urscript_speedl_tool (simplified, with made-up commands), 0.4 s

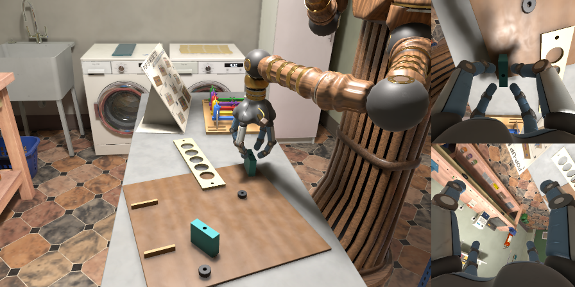R -200 -3 1272, -55 82 -17, 26 -3 -97, 195, tips 0 -110 179, 109 0 179, 0 109 179, -109 0 179. L 130 523 963, 0 100 0, -61 0 -79, 53, tips 0 36 179, 36 0 179, -1 -37 179, -37 0 178. Base. Camera 611, 1 46 89, 100 -3 0

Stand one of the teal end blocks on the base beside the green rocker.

right: speedl(in_tool([0.000, 0.000, 0.000, 0.00, 0.00, 0.00]), a=5)
right: rq_move(0)
right: set_thumb([0.000, 0.000, 0.000])
right: set_index([0.000, 0.000, 0.000])
right: set_middle([0.000, 0.000, 0.000])
right: set_ring([0.000, 0.000, 0.000])
left: speedl(in_tool([-0.001, -0.001, 0.055, 0.00, 0.00, -0.01]), a=5)
left: rq_move(201)
left: set_thumb([0.000, -0.018, 0.000])
left: set_index([-0.015, 0.000, 0.000])
left: set_middle([0.002, 0.018, 0.000])
left: set_ring([0.014, 0.000, 0.000])
set_base([0.000, 0.000, 0.000])
